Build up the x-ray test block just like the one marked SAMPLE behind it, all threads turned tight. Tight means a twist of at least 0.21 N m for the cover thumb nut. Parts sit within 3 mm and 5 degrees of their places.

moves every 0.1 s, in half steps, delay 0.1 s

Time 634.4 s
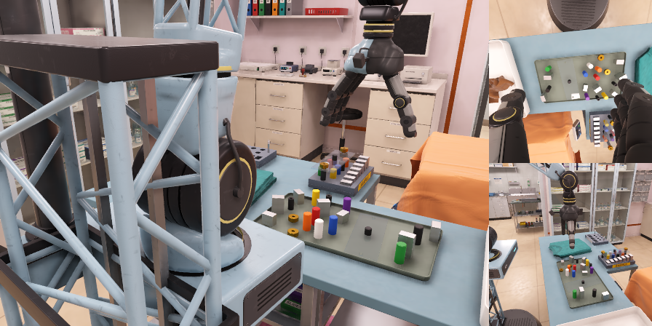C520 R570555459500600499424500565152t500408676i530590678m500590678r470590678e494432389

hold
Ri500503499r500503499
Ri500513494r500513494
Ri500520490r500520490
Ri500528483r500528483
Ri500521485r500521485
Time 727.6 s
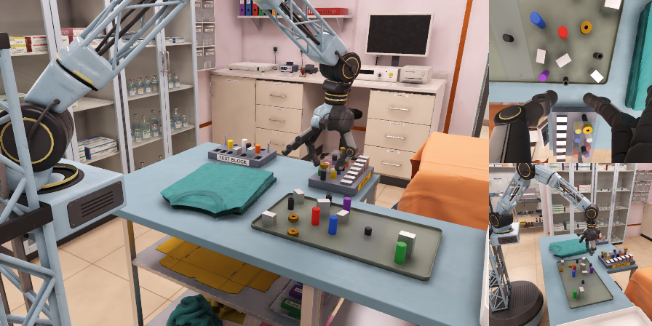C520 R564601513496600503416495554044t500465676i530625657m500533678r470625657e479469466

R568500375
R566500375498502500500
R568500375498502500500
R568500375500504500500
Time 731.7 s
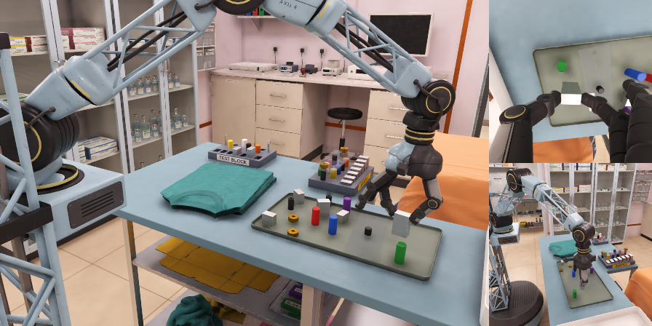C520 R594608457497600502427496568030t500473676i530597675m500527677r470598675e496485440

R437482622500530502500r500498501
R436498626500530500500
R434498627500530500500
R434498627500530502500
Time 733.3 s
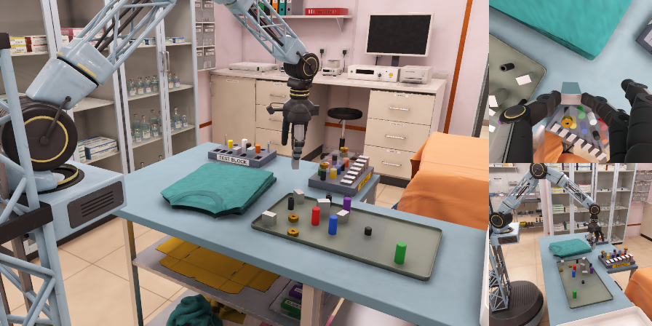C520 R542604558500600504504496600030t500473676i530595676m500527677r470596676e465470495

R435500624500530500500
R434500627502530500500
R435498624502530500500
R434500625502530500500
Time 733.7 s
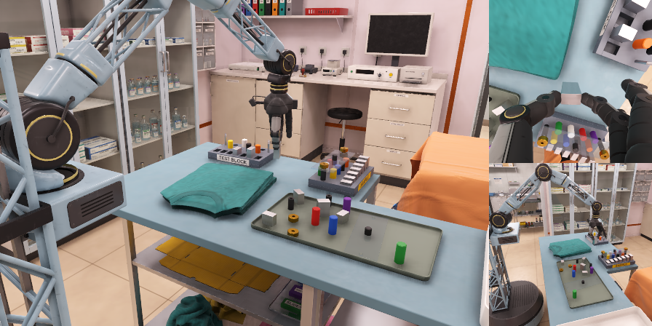C520 R529604583501600504526496597030t500473676i530595676m500527677r470596676e457474510

R438506618500528500500
R445512606500526500500
R459522580502520500500
R476532549502514500500
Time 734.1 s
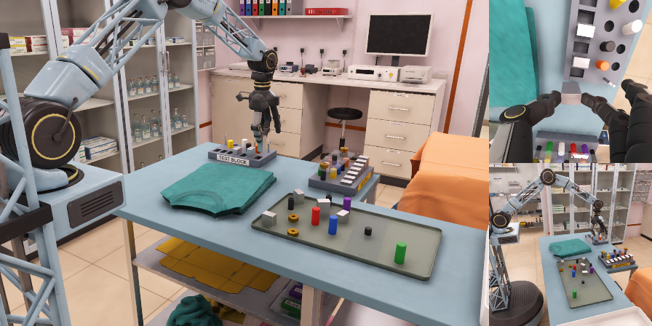C520 R517606606502600503544496590030t500473676i530595676m500527677r470596676e449482524

R489528520502508500500
R499516506
hold
hold
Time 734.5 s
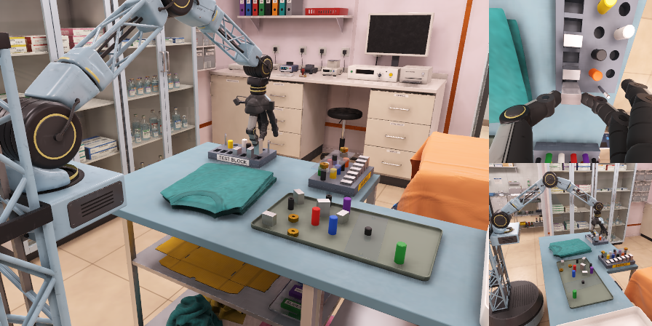C520 R515610611502600504548496587030t500473676i530595676m500527677r470596676e448486529

hold
R500514500498500502500
R502526500499500504500
R502530500
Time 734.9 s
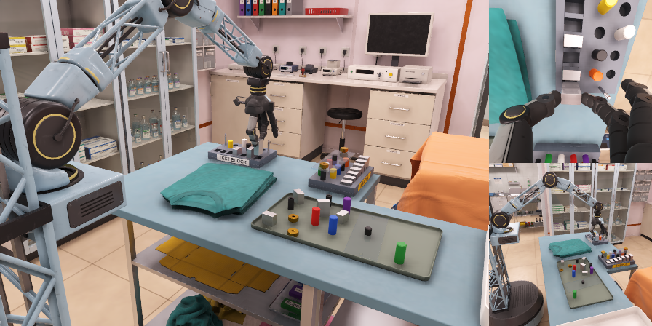C520 R515612611501600503548497588030t500473676i530595676m500527677r470596676e448487529

R502522500
R500522500500500500500
R500530500
R502524500
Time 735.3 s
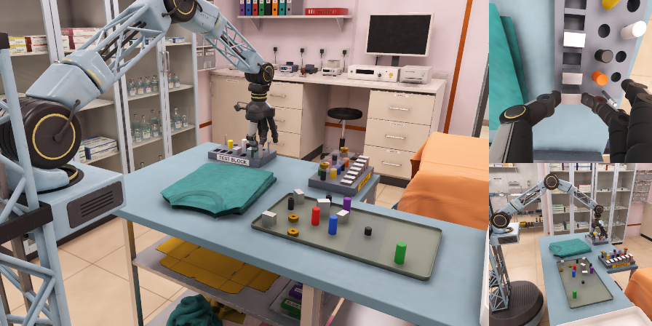C520 R515617611500600503548497588030t500473676i530595676m500527677r470596676e450490530

hold
hold
hold
Rt500507498m500489497
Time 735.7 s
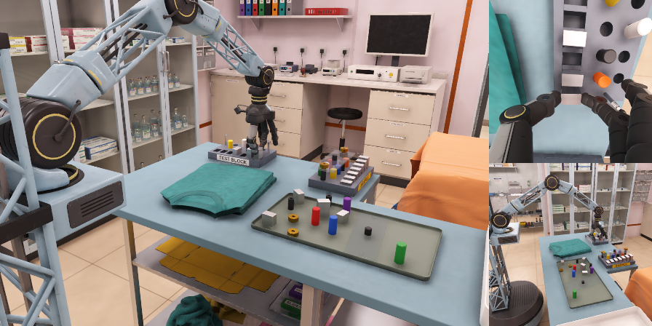C520 R515619611500600503548497588031t500473676i530595676m500527677r470596676e451492531

Rt500501500m500499500
Rt500499500m500501500
hold
Rt500499500
R500500500t500499500m500501500
Rt500497500m500503500
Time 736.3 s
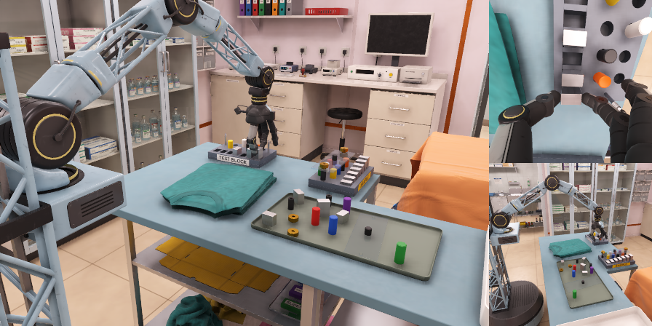C520 R515620611500600503548497588034t500471676i530595676m500529678r470596676e451492531

Rt500496500
Ri500502499r500502499
Ri500515492m500500501r500515492
R500484500i500517491r500517490
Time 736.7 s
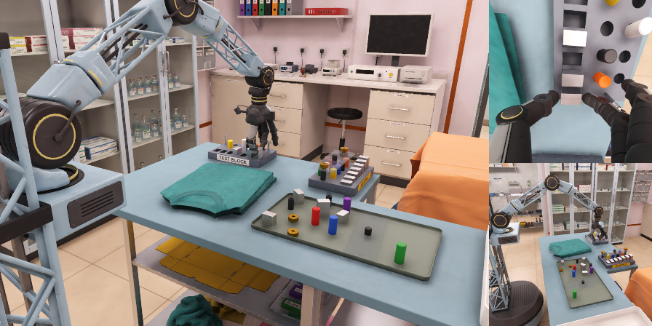C520 R515620611500600503548497588040t500468676i530596676m500531678r470597676e451492531

R500456500t500499500i500516490r500516490
R503422491500502500500t500504500i500518486m500497500r500517487
R504396477500506500500t500502500i500514489m500498500e475446474
R515404445498514500500t500504499i500508494m500493498r500507494e477436461
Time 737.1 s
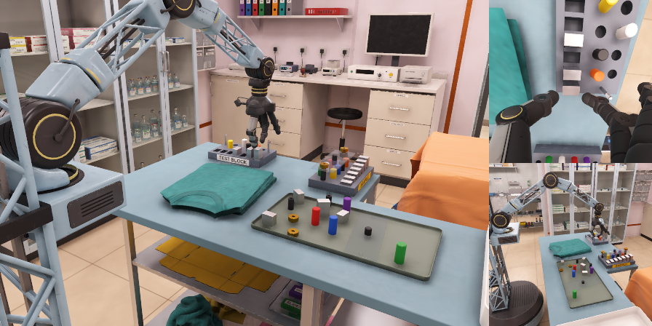C520 R516609610500600503549497587038t500468676i530618662m500530678r470619662e450488529

R525440405498522500500t500501500i500504497m500498500r500503497
R536478372498528500500t500501500m500498500
R542496359500530500500t500507499i500497503m500491498r500497502
R540498360500530500500t500501500i500501500m500499500r500501499
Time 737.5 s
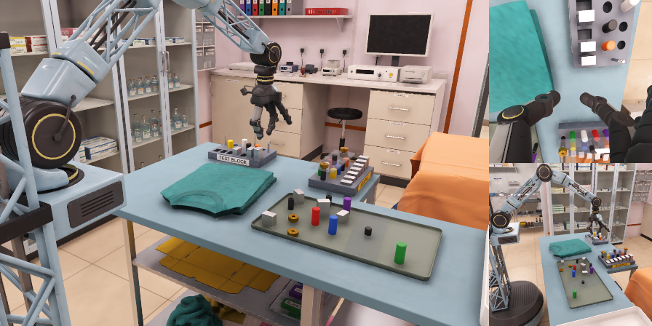C520 R521598590501600503562497578033t500470676i530625657m500527678r470624658e446474519

R540500360498530500500t500502500i500501500m500497500r500501499
R540500362498530500500t500499500m500504501r500503498
R540502362498530500500
R540500362498530500500
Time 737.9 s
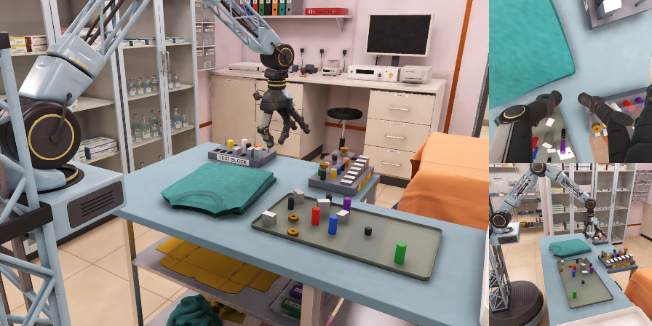C520 R529598562502600503577497563028t500473675i530624657m500524678r470625656e447465507

R540500362498528500500
R540500362498528500500
R540500360500530500500
R540500362500530500500
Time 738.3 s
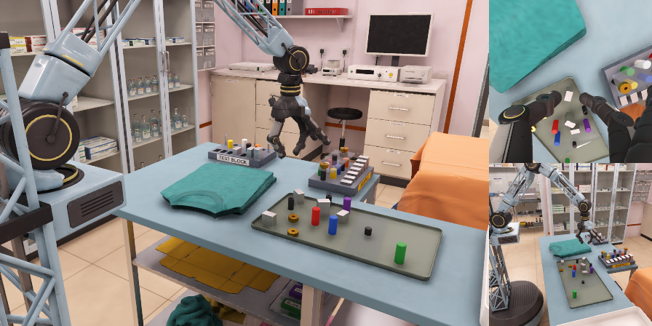C520 R537598533503600502589497546030t500472675i530625657m500526678r470625657e450459496

R540500362498530498500
R538506364498530498500
R538516364498530500500
R535536381500528500500
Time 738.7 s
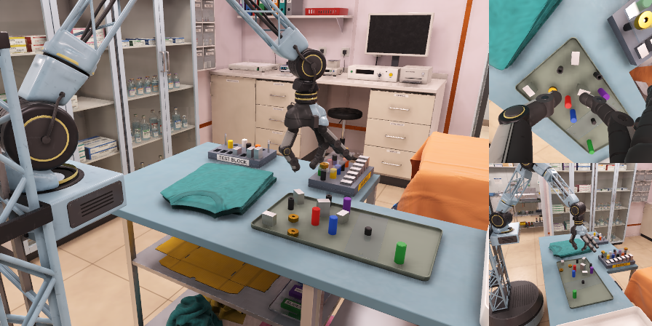C520 R545599505504600501596496526030t500472675i530625657m500526678r470625657e453456487

R526564411500524500500e544528495
R514576447500520498500e542534509
R506568477498516498500
R503542491
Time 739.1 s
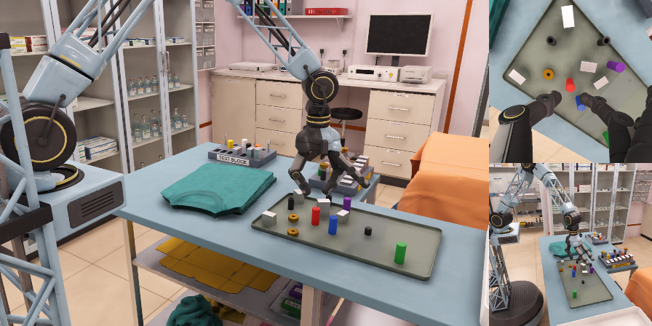C520 R550611489504600501599496510030t500472675i530625657m500526678r470625657e462461484

R500520498
hold
R498498500500502500500
hold
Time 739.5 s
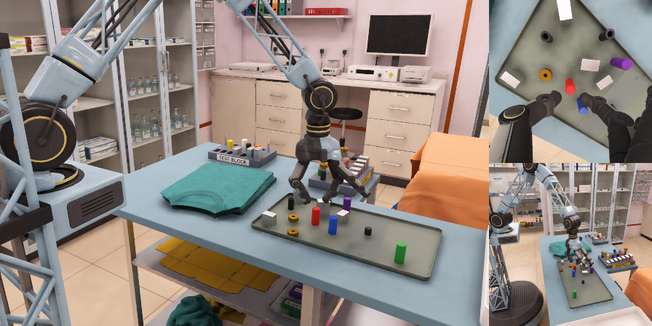C520 R550615488504600500600496508030t500472675i530625657m500526678r470625657e465464485

R500500502500500500500
R500502500
R500518502500500500500
R503536504500502500500
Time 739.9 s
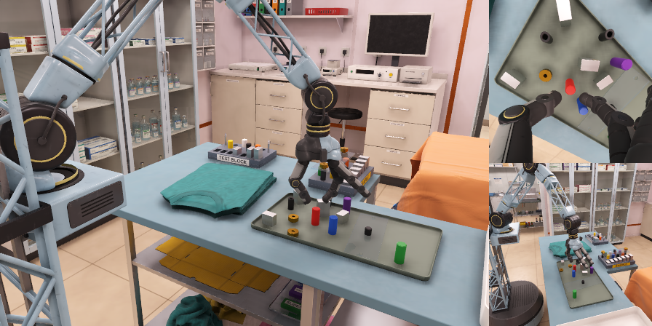C520 R550615488504600500600496507030t500472675i530625657m500526678r470625657e465464485

R503542506
R502536502t500501500m500499500
R500520500t500504500m500496500
R498510498
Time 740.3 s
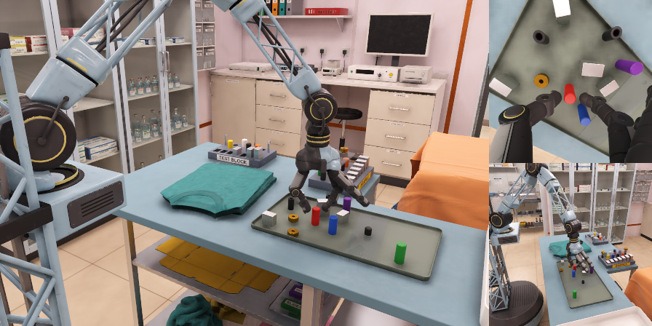C520 R550623489504600500600496506029t500473675i530625657m500525678r470625657e468468487

R500504500t500504500m500496500
Rt500504500m500495500
R500500500
Rt500504500m500495500
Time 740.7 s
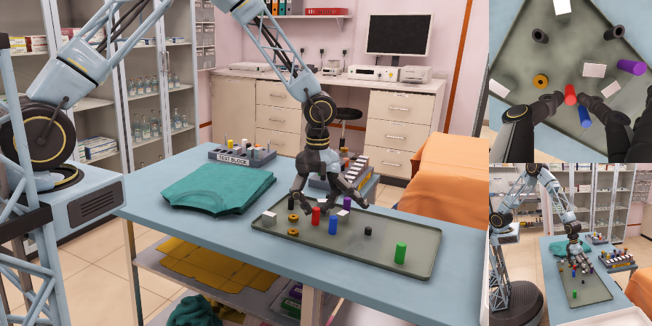C520 R550624489504600500600496506020t500477675i530625657m500520678r470625657e469468487

Rt500502499i500499501m500496498r500499501
R500486502t500507497i500494505m500487495r500496503
R498460502t500512495i500493506m500480491r500492507
R495428517500498500500t500513495i500492506m500480491r500493506
R487404543500496500500i500492506m500480492r500492506
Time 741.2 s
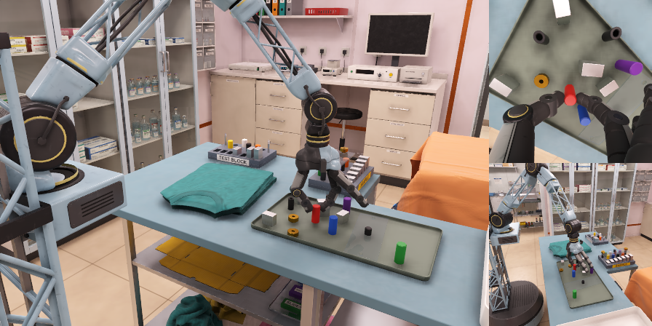C520 R550621489504600500600496506016t500478675i530620661m500518677r470621660e467467487

R481412578i500492506r500492506
R472442610498496500500t500513495i500492505r500492506
R467476629i500492505r500492505
R464494638500496502500i500492505r500494504
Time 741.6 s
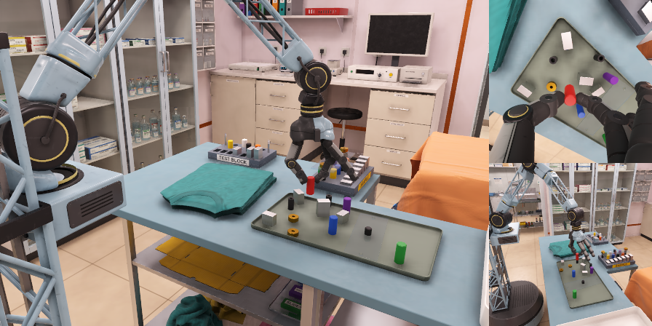C520 R547604503505600500600495508016t500479675i530611668m500518677r470612667e456460490

R464500638i500492505
R464500636502496500500i500492505r500496502
R464500638500496500500i500493504r500497502
R464500636500496500500
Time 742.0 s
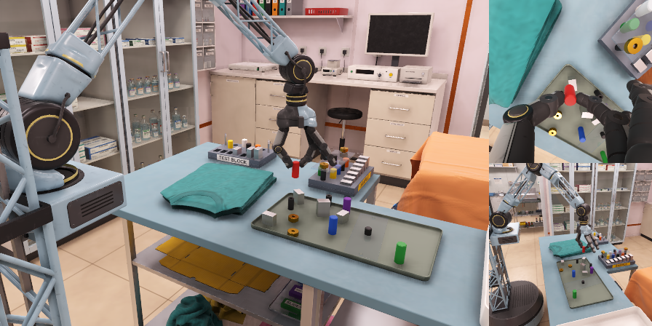C520 R540604531504600500599496511016t500479675i530601674m500518677r470605672e450462501

R466500635500496500500i500498501r500497501
R465500633502496500500i500499500r500499500
R466498635502496500500
R466500635i500499500r500497501e478542560
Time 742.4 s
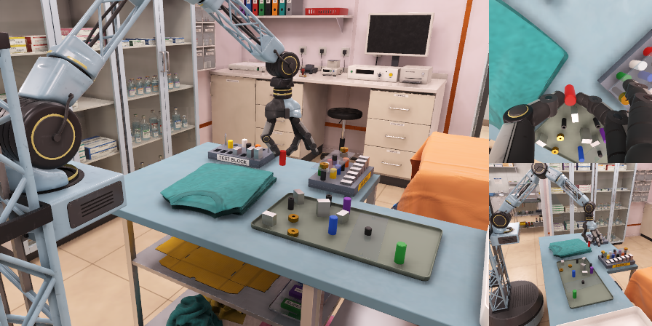C520 R532604558504600500599496513016t500479675i530597676m500518677r470601674e445468513

R466500635502496500500i500498501e478546560
R464500636r500495502
R465498633502496500500r500495502
R464500636
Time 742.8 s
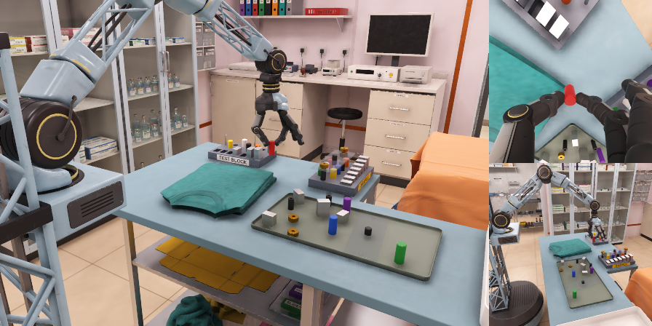C520 R525604586504600500599496516016t500479675i530595676m500518677r470598675e441478525

R466500635502496500500
R466500635502496500500
R467500631502496500500
R467504629
